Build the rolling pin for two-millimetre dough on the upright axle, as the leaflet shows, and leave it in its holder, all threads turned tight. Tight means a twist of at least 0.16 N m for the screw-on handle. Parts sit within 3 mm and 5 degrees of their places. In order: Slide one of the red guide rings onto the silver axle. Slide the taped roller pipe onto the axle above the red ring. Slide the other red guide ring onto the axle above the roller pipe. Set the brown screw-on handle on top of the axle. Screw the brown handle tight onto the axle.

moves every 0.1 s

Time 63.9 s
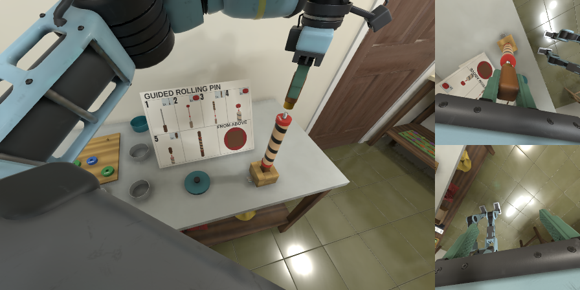C548 R606551251500600500591501459110e617500174 L544556337501600500456501410026e471517316 E525548

L500505499
L500505499499500501500
L500505499
L500505499500500500500
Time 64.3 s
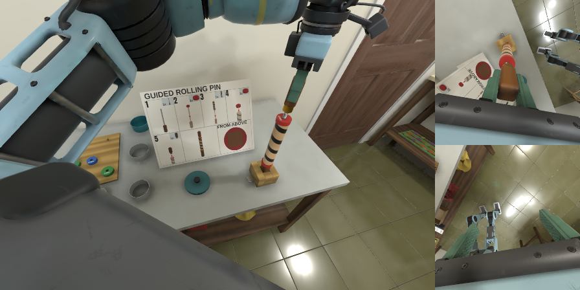C548 R606551251500600500591501459110e617500174 L544558337500600500456500410026e471518317 E525548

L500505500
L500505500
L500505500
L500505500
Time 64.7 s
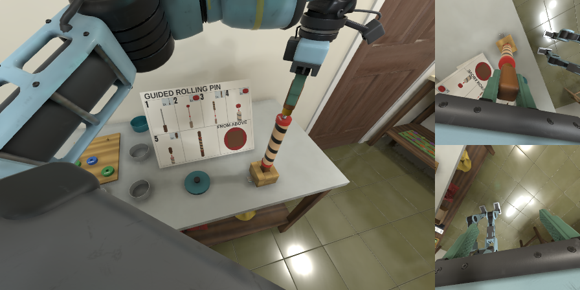C548 R606551251500600501591501459110e617500174 L544560337500600500456500410026e471519317 E525548

L500500500
hold
hold
hold
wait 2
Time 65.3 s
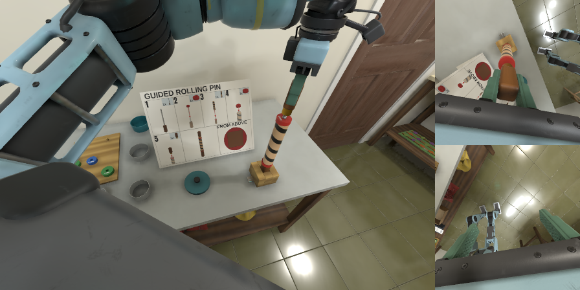C548 R606551251500600500591501459110e617500174 L544560337500600500456500410026e471519317 E525548

L500495501
L501490501
hold
L500498500
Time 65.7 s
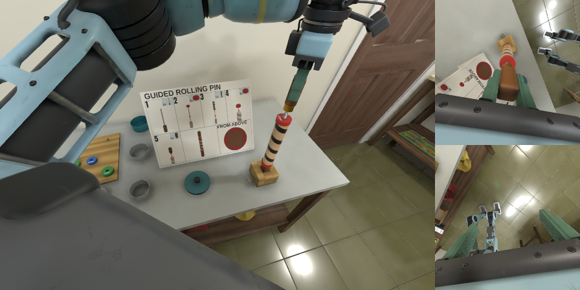C548 R606551251500600500591501459110e617500174 L544558337500600500456500410026e472518316 E525548

hold
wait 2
L500502500
L499504500
L499504500
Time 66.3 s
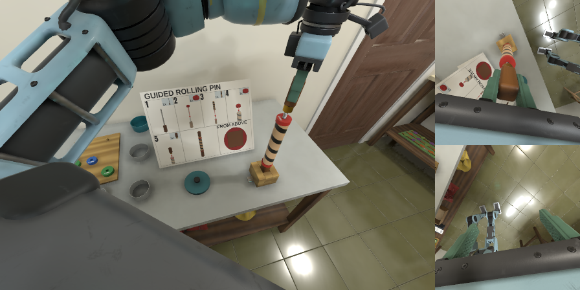C548 R606551251500600500591501459110e617500174 L544559337500600500456500410026e471518317 E525548

L500504500
L500504500
L500504500
L500504500
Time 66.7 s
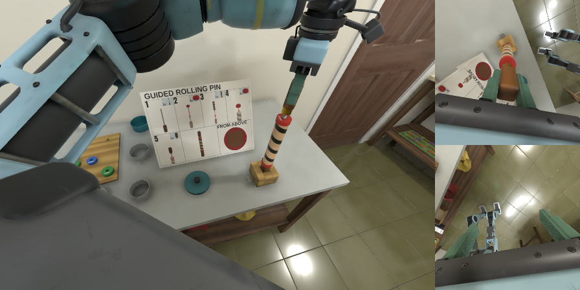C548 R606551251500600500591501459110e617500174 L544560337500600500456500410026e471519317 E525548

L500505500
L500505500
L500505500
L500504500
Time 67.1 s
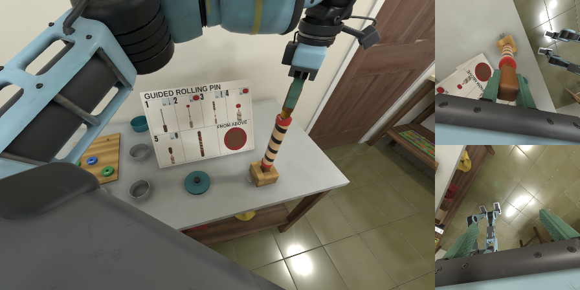C548 R606551251500600500591501459110e617500174 L544563337500600500456500410026e470520318 E525548

L500503500
L500503500
L500500500
hold
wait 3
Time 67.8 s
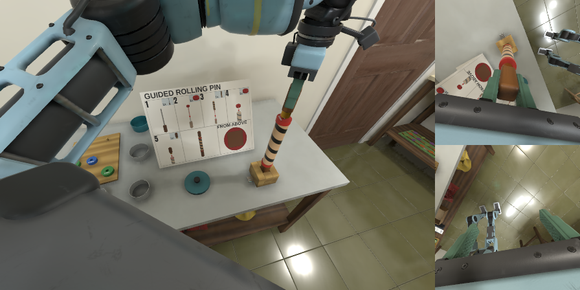C548 R606551251500600500591501459110e617500174 L544563337501600500456500410026e470520318 E525548

hold
L500500500500518500500
L500500500500538500500
L500500499500550501500
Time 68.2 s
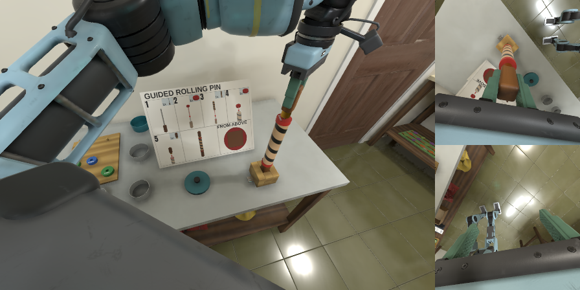C548 R606551251500600500591501459110e617500174 L544563337501600500433501426026e470521318 E525548

L500500499500556501500
L500500500500559500500
L499500500500559500500
L500500500500559500500
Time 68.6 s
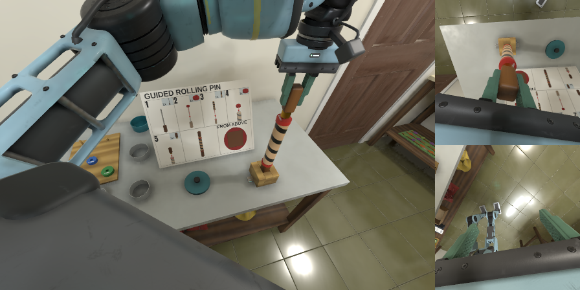C548 R606551251500600500591501459110e617500174 L544563337500600500401500514026e471523319 E525548

L500500500500559500500
L500500500500559500500
L500500500500560500500
L500500500500559500500
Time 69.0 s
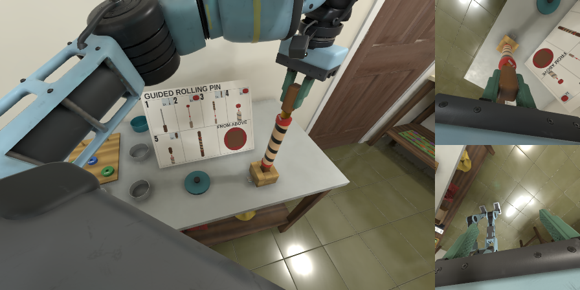C548 R606551251500600500591501459110e617500174 L544563337500600500440500580026e471526320 E525548

L500500500500557500500
L500500500499556500500
L501500499499557500500
L501500499499557499500
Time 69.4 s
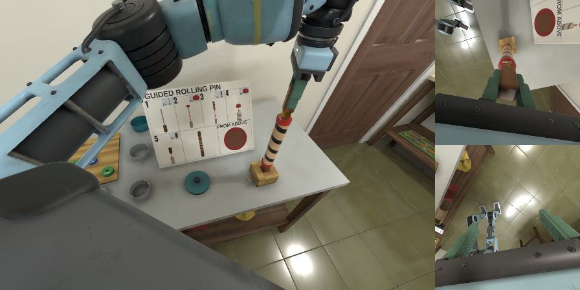C548 R606551251500600500591501459110e617500174 L544563337500600501521499598026e471527320 E525548

L500500499499556499500
L500500499499556500500
L500500499499557500500
L500500499499557500500
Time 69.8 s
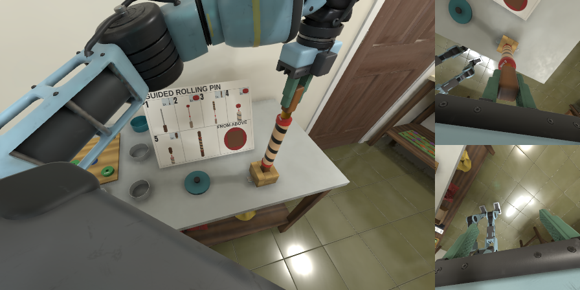C548 R606551251500600500591501459110e617500174 L544563337500600501592499538026e472529320 E525548

L500500500499557500500
L500500500499553500500
L500500499499549500500e500499500
L500500499499536500518e499493499
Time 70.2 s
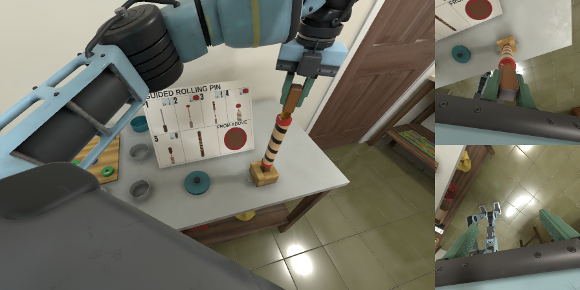C548 R606551251500600500591501459110e617500174 L544563337501600501593500464026e471529320 E525548

L500500499499517500500
L500500500
hold
L500500500500490500500
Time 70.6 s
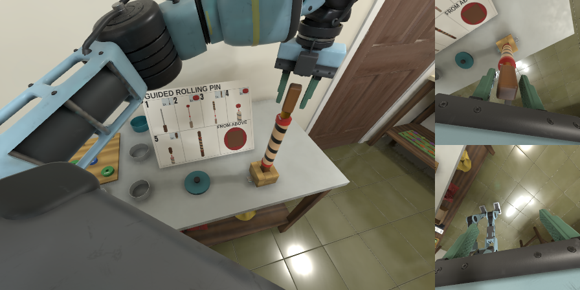C548 R606551251500600500591501459110e617500174 L544563337501600500591500458044e471528320 E525548

L500500500500472500500
Re500500499 L500500500500456500500e499490497
L500500500500446500500e498481495
L500499500500442500500
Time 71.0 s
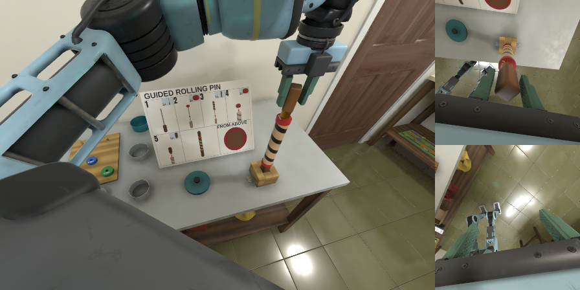C548 R606551250500600500591501459110e616500174 L544563337500600501597500525044e471523319 E525548

L500500500500441500500e499491497
L500500501500441500500
L500500501500441500500
L500500500500441500500
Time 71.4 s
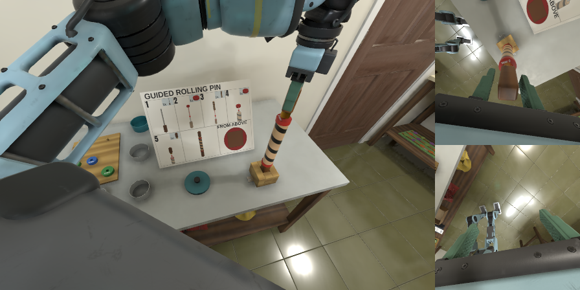C548 R606551251500600500591500459110e617500174 L544563337500600500541500591044e471521318 E525548

L500499500500440500500e499490496
L500500500500441500500
L499500500500441500500
L500501500500441500500
